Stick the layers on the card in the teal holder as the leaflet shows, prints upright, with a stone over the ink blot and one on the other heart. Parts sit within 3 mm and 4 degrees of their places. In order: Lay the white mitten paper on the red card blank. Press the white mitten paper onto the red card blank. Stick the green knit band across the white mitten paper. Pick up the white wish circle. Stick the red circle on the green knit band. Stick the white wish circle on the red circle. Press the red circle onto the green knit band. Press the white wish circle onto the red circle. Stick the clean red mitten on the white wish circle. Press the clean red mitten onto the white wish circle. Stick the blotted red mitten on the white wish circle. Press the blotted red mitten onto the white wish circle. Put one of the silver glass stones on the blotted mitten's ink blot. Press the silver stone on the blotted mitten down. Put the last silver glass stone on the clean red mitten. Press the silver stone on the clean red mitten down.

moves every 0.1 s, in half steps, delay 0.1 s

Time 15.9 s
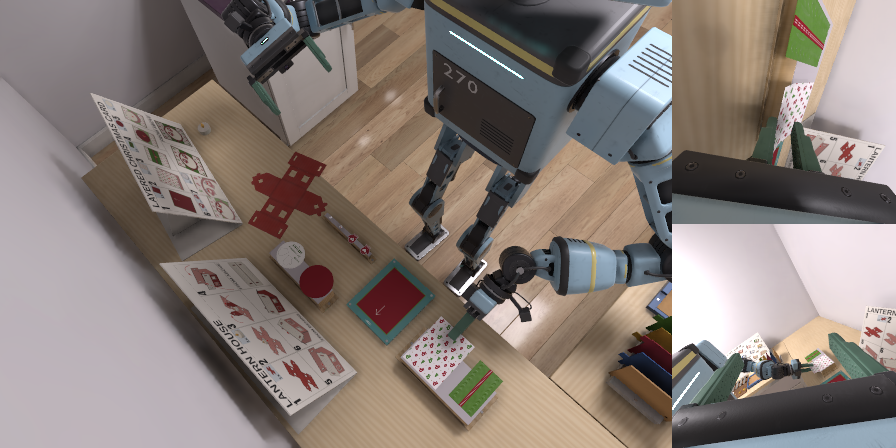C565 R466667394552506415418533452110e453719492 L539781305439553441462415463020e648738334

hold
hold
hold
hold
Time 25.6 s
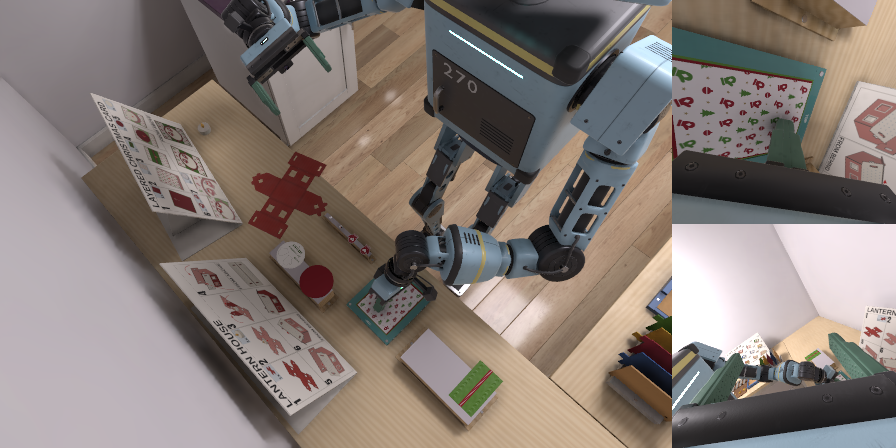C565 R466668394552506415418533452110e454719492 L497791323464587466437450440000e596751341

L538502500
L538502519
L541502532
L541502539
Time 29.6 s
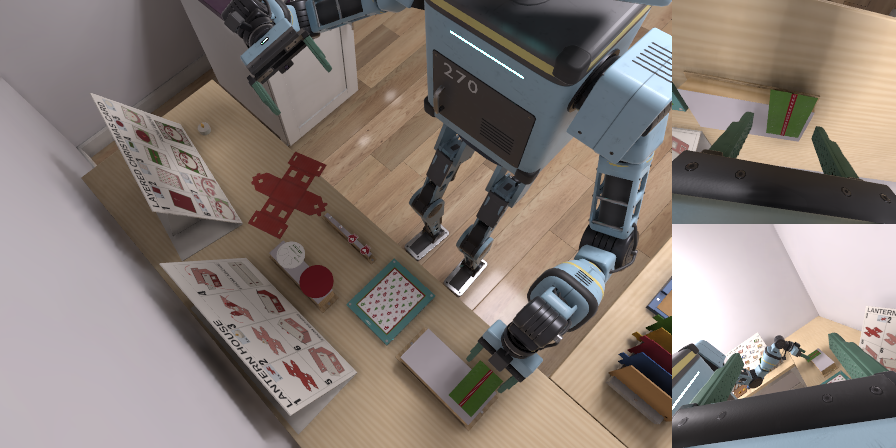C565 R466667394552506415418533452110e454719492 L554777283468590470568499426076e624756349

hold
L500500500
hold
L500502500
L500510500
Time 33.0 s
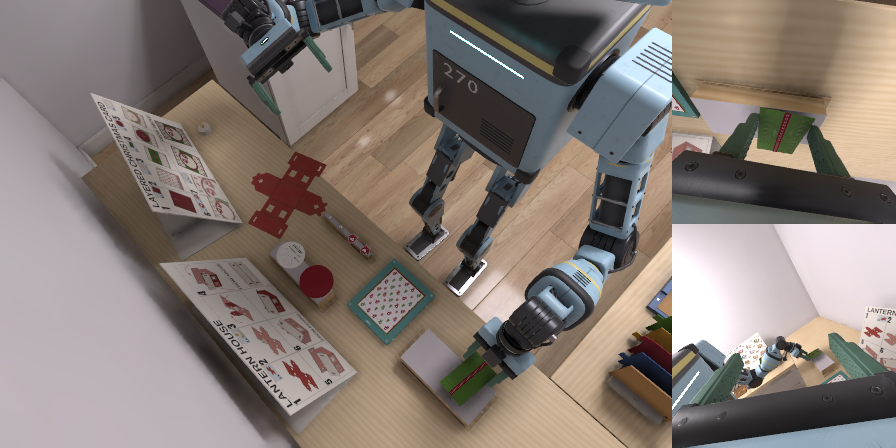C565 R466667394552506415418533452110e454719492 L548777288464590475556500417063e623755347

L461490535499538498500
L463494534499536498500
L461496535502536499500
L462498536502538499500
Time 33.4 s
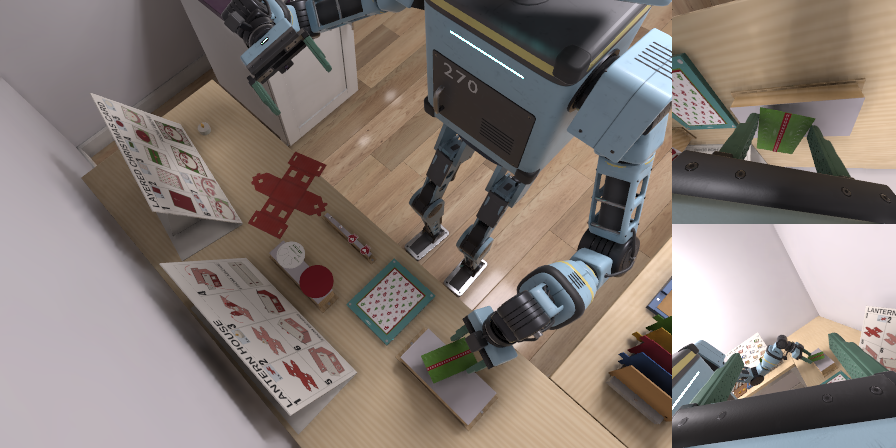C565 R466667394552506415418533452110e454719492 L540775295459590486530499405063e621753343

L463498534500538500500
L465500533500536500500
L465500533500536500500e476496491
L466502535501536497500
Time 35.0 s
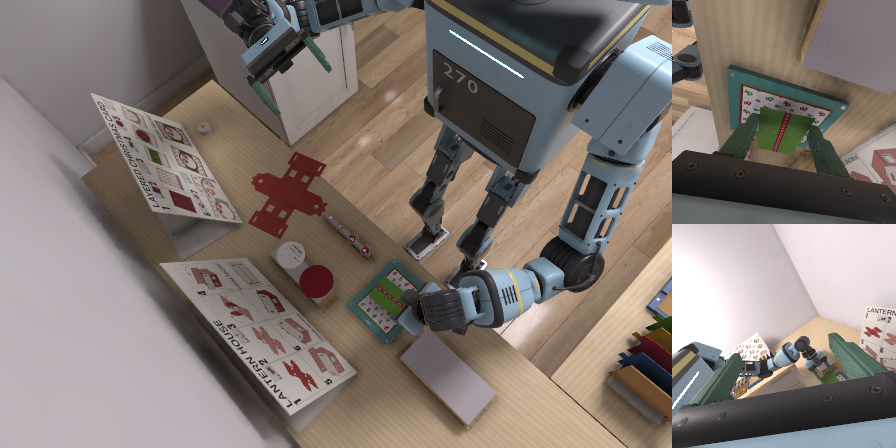C565 R466667394552506415418533452110e454719492 L511783324471591529430500429063e597747336

L495518504
hold
L500500500
hold
hold
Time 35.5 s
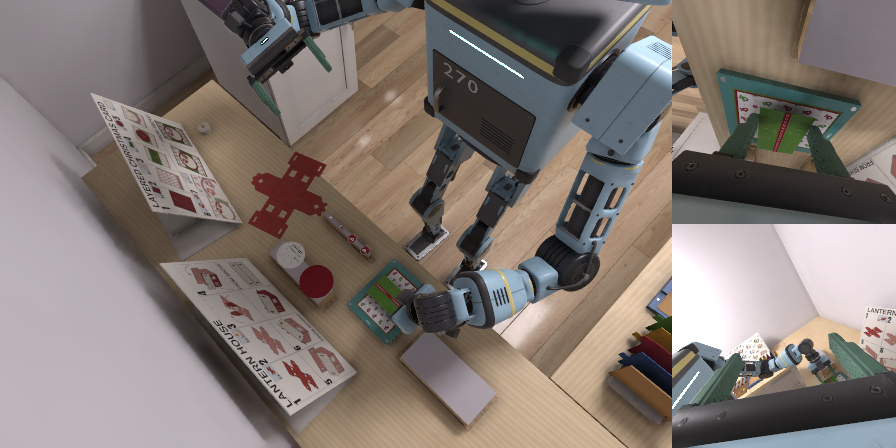C565 R466667394552506415418533452110e454719492 L510786325472591530427500431063e597747336

L500506500
L500514500
L500516500
L500514500
L500512500
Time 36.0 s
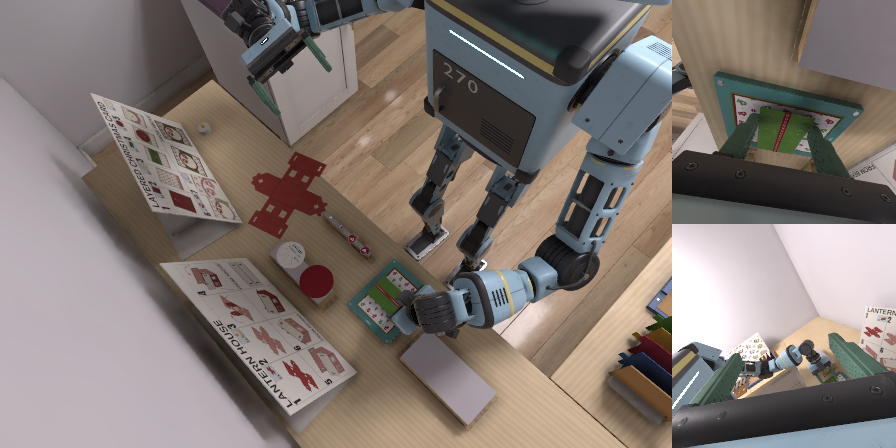C565 R466667394552506415418533452110e454719492 L510789325472591530427500431063e597748337

L500508500500500500507
hold
hold
hold
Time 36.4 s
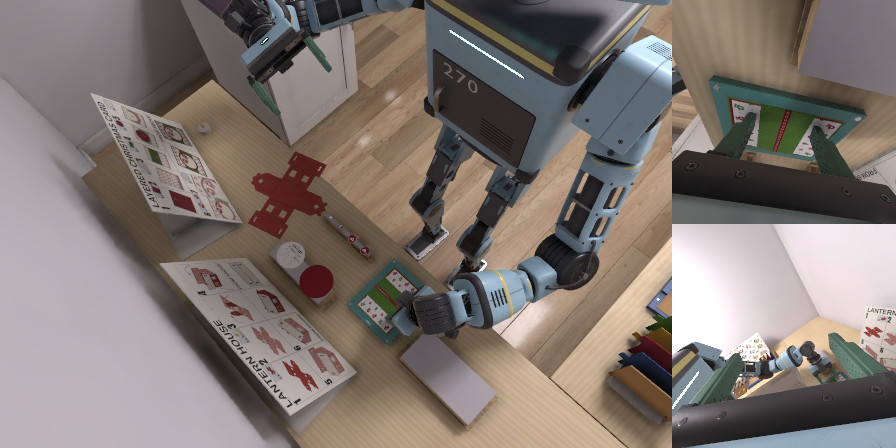C565 R466667394552506415418533452110e454719492 L510791325472591530427500431070e597748337

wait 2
L502490506
L503482514
L505486526
L509494537
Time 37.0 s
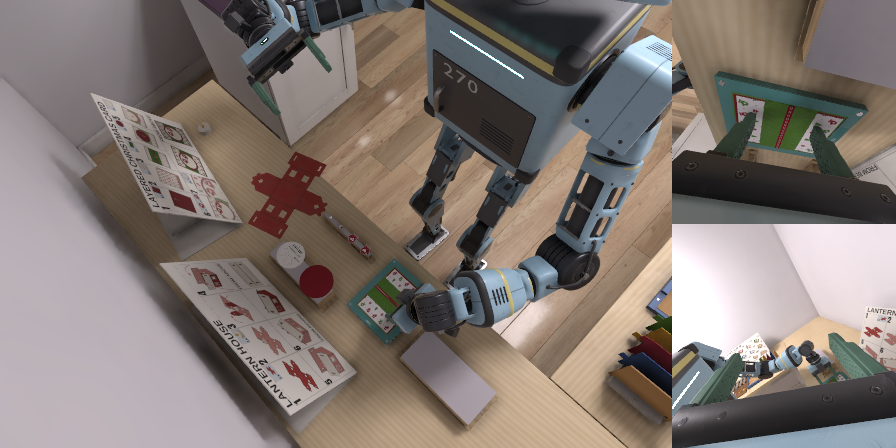C565 R466667394552506415418533452110e454719492 L510788327471591529427499431070e598749337

L507500540
L506506536
L505512526
L503514516e503510516
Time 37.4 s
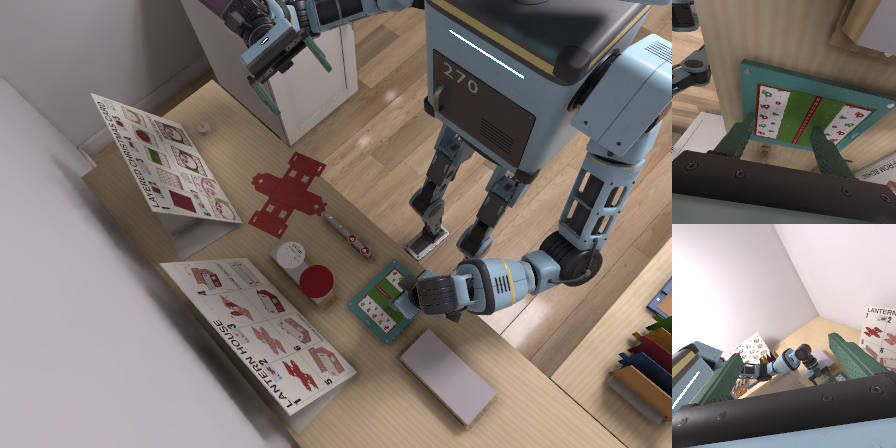C565 R466667394552506415418533452110e454719492 L512789335472591529427500431070e601751341

L501512508
L501510502
hold
hold
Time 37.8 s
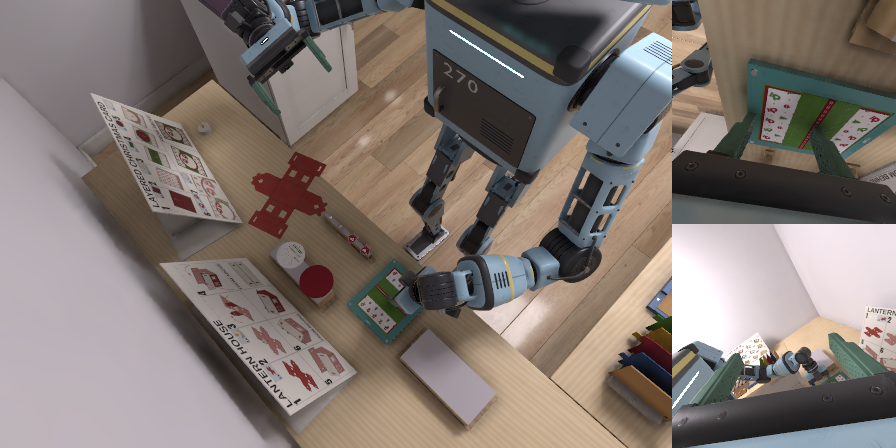C565 R466667394552506415418533452110e454719492 L512791336471591529427499431070e601752342

L500496500
L500484500499500498460
L495466504496500501460
L486452507493502504460
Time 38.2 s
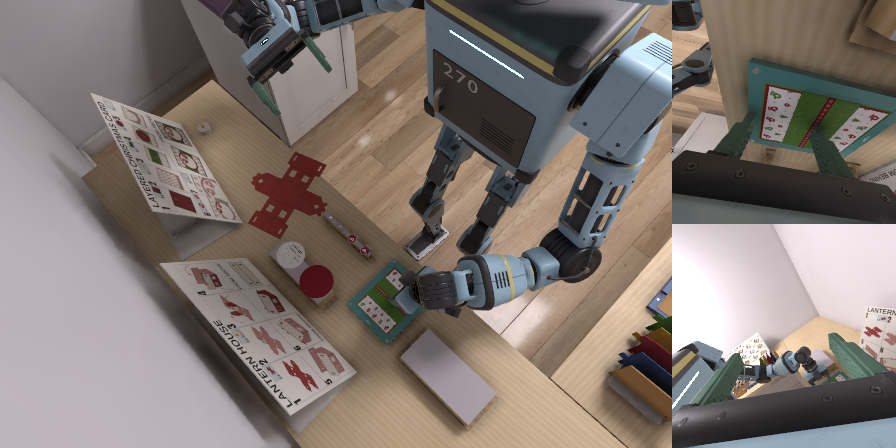C565 R466668394552506415418533452110e454719492 L512788337471591529428499431060e600752341

L471450514486502509469
L457452521478502516500
L448462526474502517500
L444468528472502518500
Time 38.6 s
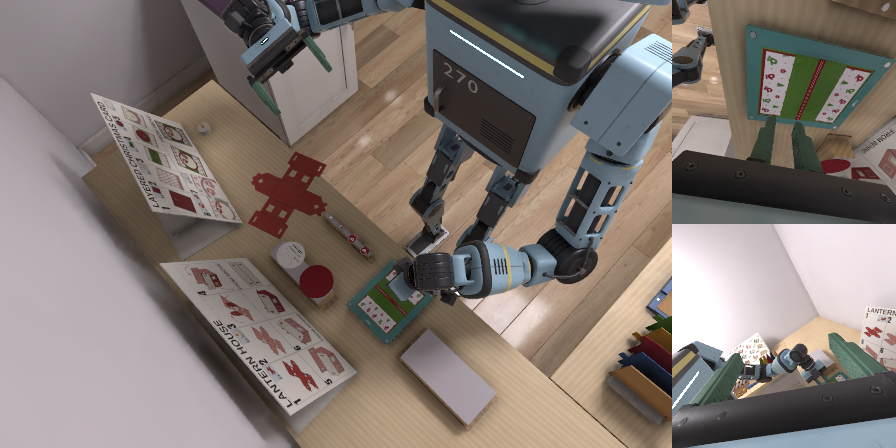C565 R466667394552506415418533452110e454719492 L504778340464591517427484433022e596751342

L444476528473502520500
L445480530471502521500
L445484530471502521500
L442486528473504520500
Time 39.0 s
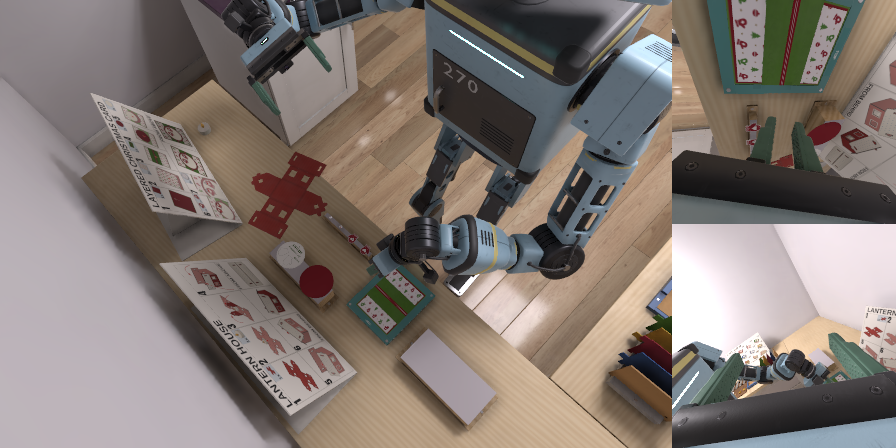C565 R466668394552506415418533452110e454719492 L492772347451587498431459441022e591752346

L440490529472504518500
L441492531470502519500
L441494531471502521500
L439496532471502521500
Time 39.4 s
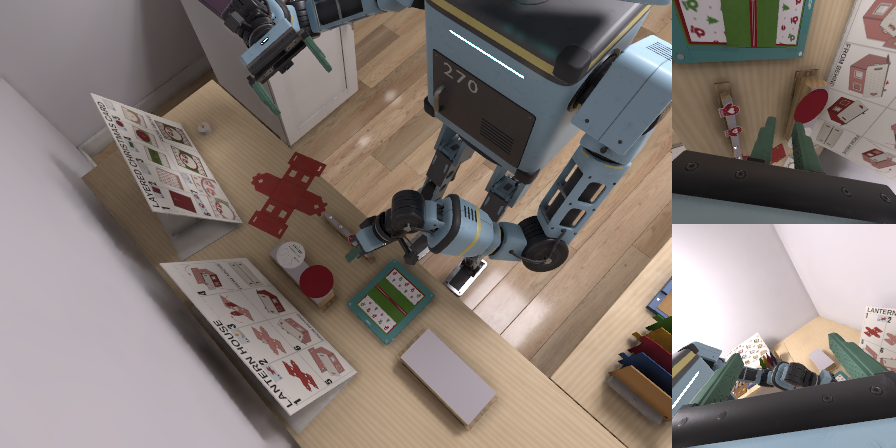C565 R466667394552506415418533452110e454719492 L479770353439577482437438453022e584752351

L437500532473502520500
L438504534472502518500
L441508531476502517500
L446512527481502513500
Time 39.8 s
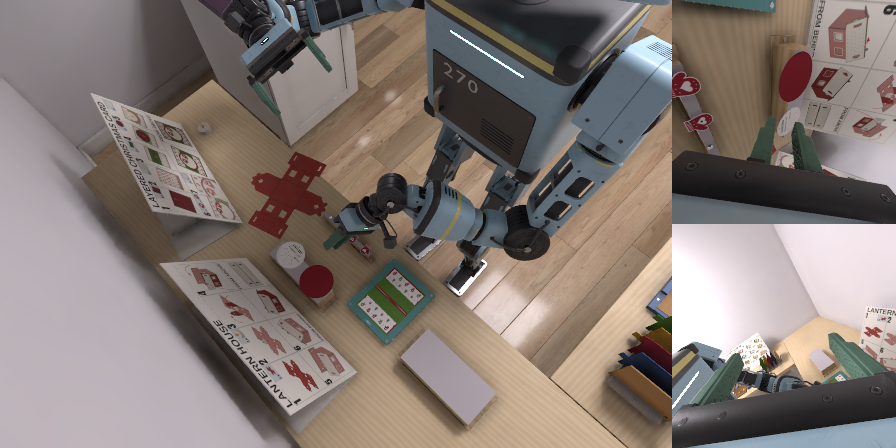C565 R466667394552506415418533452110e454719492 L465770361428562468446422469022e577752359

L458516521488502508500
L471516514493500504500
L486512507497500503500
hold
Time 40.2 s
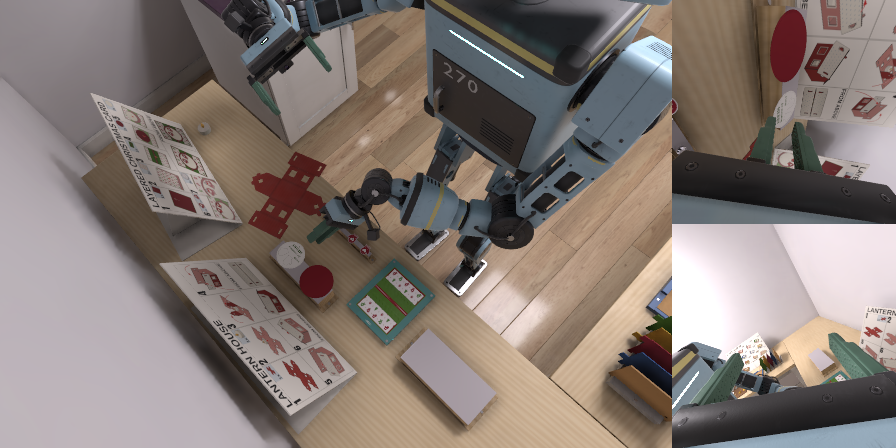C565 R466667394552506415418533452110e454719492 L456773365425555464451416477022e572751363

hold
hold
L494510500
L488518502502498499500
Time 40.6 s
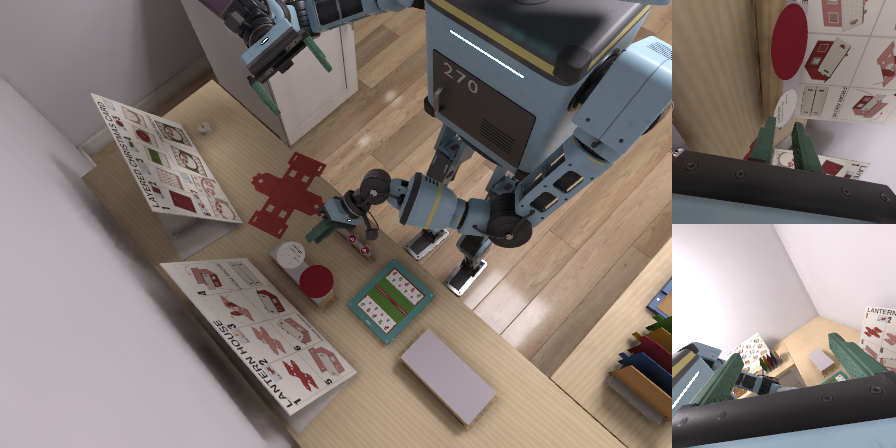C565 R466667394552506415418533452110e454719492 L456774365424554464451416477022e572751363

L485526501
L485530494
L482530491
L480524490
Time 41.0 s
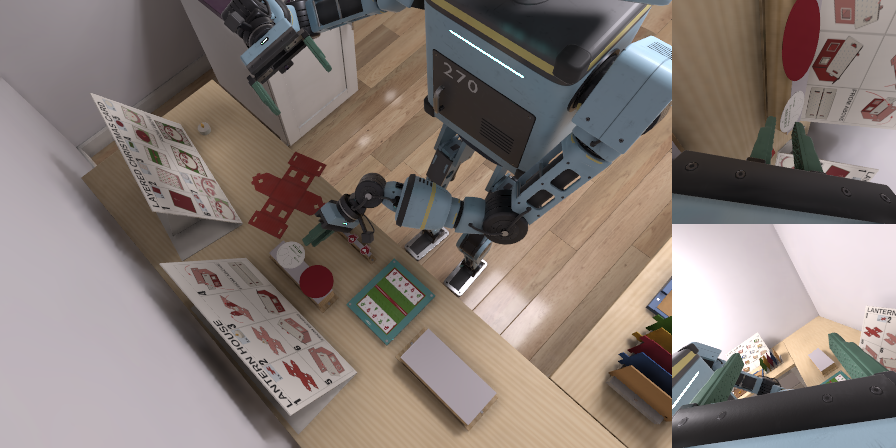C565 R466668394552506415418533452110e454719492 L453780364425555463451416476022e569750365

L479516488
L479508488500500500497
L484504491
L490504495500500500497
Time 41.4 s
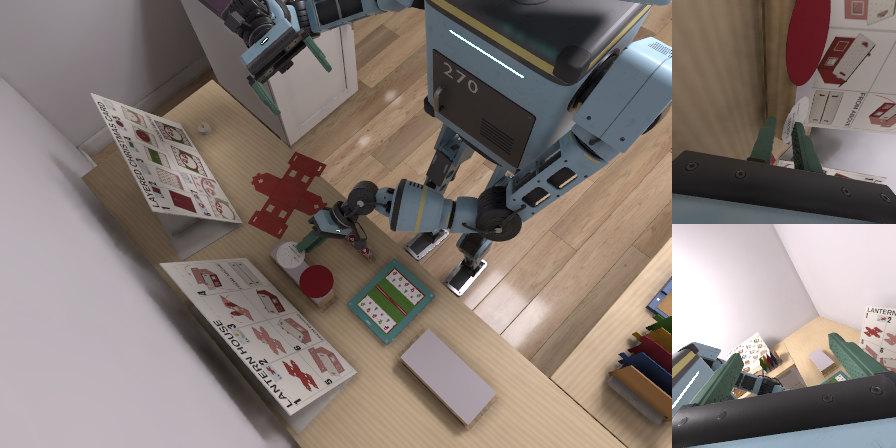C565 R466667394552506415418533452110e454719492 L448783362425555463451416476019e565747366

hold
L498498501
L500498500499500498497
L500500500
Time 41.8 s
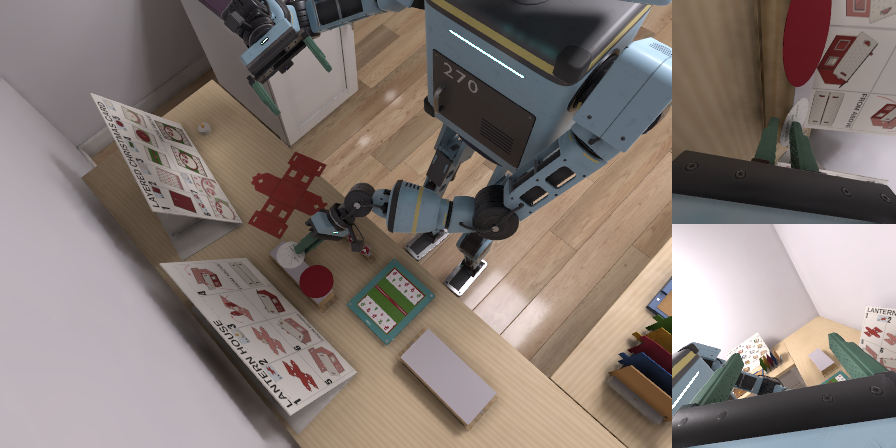C565 R466667394552506415418533452110e454719492 L447783362425555463451416476013e564747366

L500500500500500500497
hold
L500502500500500500497
hold
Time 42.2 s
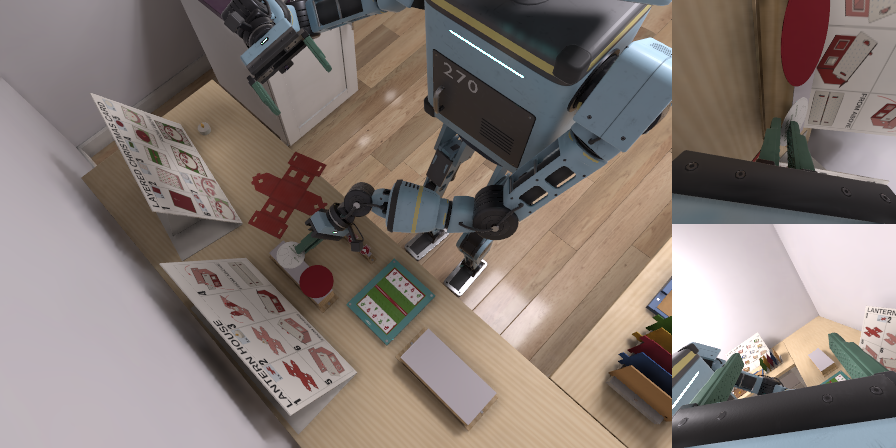C565 R466667394552506415418533452110e454719492 L447783362425555463451416476008e564747366

hold
hold
hold
hold
L500496500
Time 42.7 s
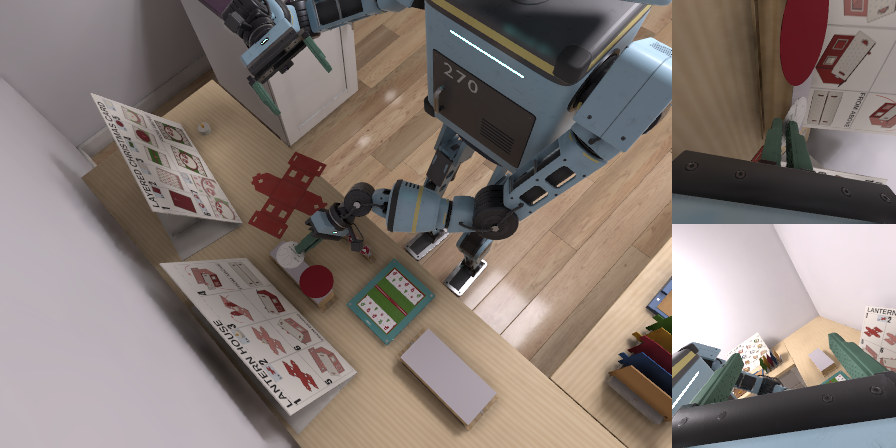C565 R466668394552506415418533452110e454719492 L447783362424554463451416476007e564747366

L499488498
L497480499
L495474498
L492468496
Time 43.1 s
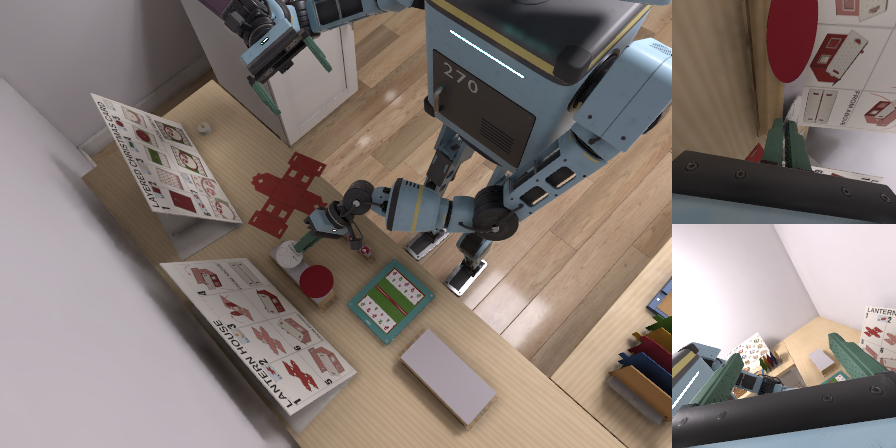C565 R466667394552506415418533452110e454719492 L447779361425555463451416476004e564746365

R499502498500500500488 L492462494500500500495
R499518490503500503500 L492458496
R499538477509500508500 L498454494
R496554465512498511500 L520460485
